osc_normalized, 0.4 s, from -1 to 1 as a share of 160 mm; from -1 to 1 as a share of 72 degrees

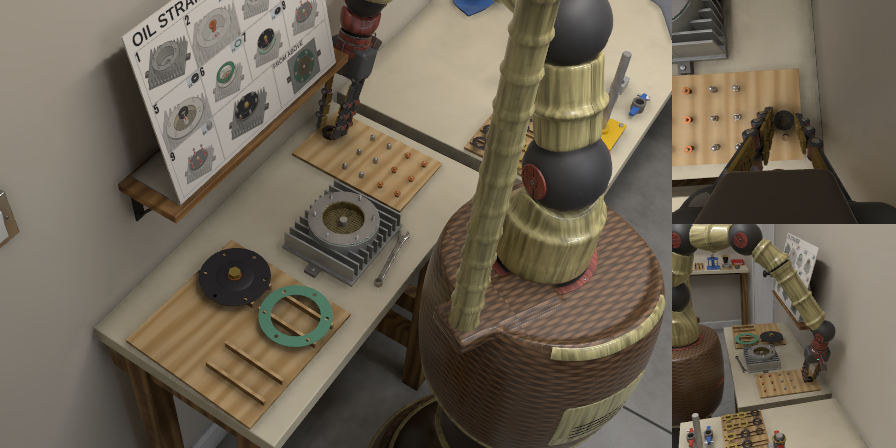R 578 94 36, -15 31 -94, 90 43 0, 33. Camera -601 755 1329, 56 -32 -77, -47 -88 3

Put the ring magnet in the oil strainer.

[0.000, 0.000, 0.000, -0.019, -0.007, 0.000, 0.27]
